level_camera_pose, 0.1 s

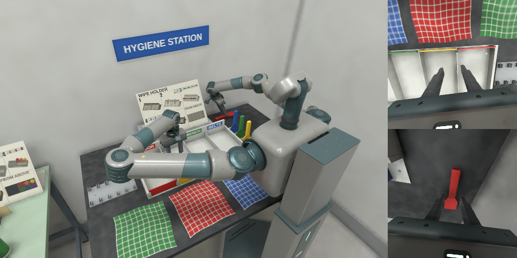R 196 935 1461, 38 90 19, -46 0 89, 46. L -127 830 856, 0 100 0, -85 0 -52, 52. Base. Camera 982, -2 60 80, 100 4 0
R549734615538590519454500589046 L468708464500600500415500448052 B500500500

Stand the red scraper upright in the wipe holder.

R549734615538590520454500589046
